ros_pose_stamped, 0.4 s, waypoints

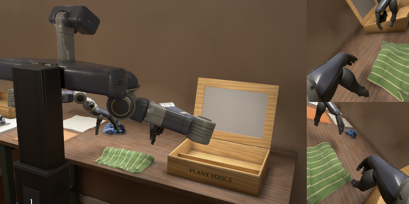R 470 -137 953, -1 16 -99, 81 57 9, 18, tips 15 24 124, 15 70 125, 7 43 74, -10 40 66, -21 39 60. L 469 134 952, 0 -16 -99, -82 57 -9, 96, tips 15 12 123, 20 -106 124, 4 -105 126, -12 -101 123, -29 -102 104. Base. Camera -863 -817 1538, 86 44 -25, 46 -89 2
right_pose: {position: {x: 0.4703, y: -0.1371, z: 0.9528}, orientation: {x: -0.456, y: -0.886, z: -0.071, w: 0.042}}
right_gripper: {position: 0.0183}
right_thumb: {thumb_x: 0.0152, thumb_y: 0.0236, thumb_z: 0.1243}
right_index: {index_x: 0.0151, index_y: 0.0704, index_z: 0.1250}
right_middle: {middle_x: 0.0067, middle_y: 0.0433, middle_z: 0.0737}
right_ring: {ring_x: -0.0097, ring_y: 0.0404, ring_z: 0.0663}
right_little: {little_x: -0.0211, little_y: 0.0391, little_z: 0.0596}
left_pose: {position: {x: 0.4690, y: 0.1338, z: 0.9524}, orientation: {x: 0.458, y: -0.885, z: 0.070, w: 0.038}}
left_gripper: {position: 0.0960}
left_thumb: {thumb_x: 0.0148, thumb_y: 0.0121, thumb_z: 0.1228}
left_index: {index_x: 0.0204, index_y: -0.1057, index_z: 0.1238}
left_middle: {middle_x: 0.0039, middle_y: -0.1050, middle_z: 0.1256}
left_ring: {ring_x: -0.0123, ring_y: -0.1009, ring_z: 0.1230}
left_little: {little_x: -0.0286, little_y: -0.1015, little_z: 0.1038}
base: {forward: 0.0000, left: 0.0000, turn_left: 0.000}

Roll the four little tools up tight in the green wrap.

right_gripper: {position: 0.0415}
right_thumb: {thumb_x: 0.0152, thumb_y: 0.0056, thumb_z: 0.1263}
right_index: {index_x: 0.0171, index_y: 0.0907, index_z: 0.1273}
right_middle: {middle_x: 0.0045, middle_y: 0.0533, middle_z: 0.1039}
right_ring: {ring_x: -0.0097, ring_y: 0.0384, ring_z: 0.0843}
right_little: {little_x: -0.0201, little_y: 0.0351, little_z: 0.0686}
left_pose: {position: {x: 0.4689, y: 0.1338, z: 0.9525}, orientation: {x: 0.458, y: -0.885, z: 0.070, w: 0.038}}
left_thumb: {thumb_x: 0.0148, thumb_y: 0.0125, thumb_z: 0.1226}
left_index: {index_x: 0.0206, index_y: -0.1060, index_z: 0.1237}
left_middle: {middle_x: 0.0040, middle_y: -0.1066, middle_z: 0.1255}
left_ring: {ring_x: -0.0128, ring_y: -0.1065, ring_z: 0.1212}
left_little: {little_x: -0.0283, little_y: -0.1039, little_z: 0.1029}
